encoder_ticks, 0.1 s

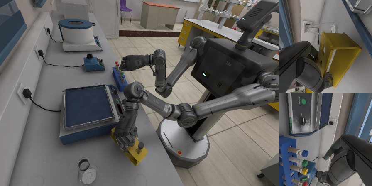R joints 43 -10 120 -46 -98 -58, 675 -264 185, 27 -82 -50, 95 31 0, 22, tips 18 27 148, 18 83 150, 7 52 89, -12 48 79, -25 46 71. L joints 60 -4 65 -52 -106 5, 780 226 87, -28 64 -72, -92 -40 0, 15, tips 19 -32 147, 19 -76 148, 8 -54 75, -12 -51 67, -26 -50 61. Torso joints 647. Camera 912 439 623, -36 -66 -66, -92 37 14
2532,1938,3414,1529,938,1389,22,18,27,148,18,83,150,7,52,89,-12,48,79,-25,46,71,2734,1998,2786,1460,841,2105,15,19,-32,147,19,-76,148,8,-54,75,-12,-51,67,-26,-50,61,647

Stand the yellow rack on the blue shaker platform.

2532,1938,3414,1529,938,1389,22,18,27,148,18,84,150,7,52,89,-12,48,79,-25,46,71,2754,2012,2876,1488,826,1983,1,19,-42,145,20,-67,146,8,-54,74,-12,-51,66,-25,-49,61,647
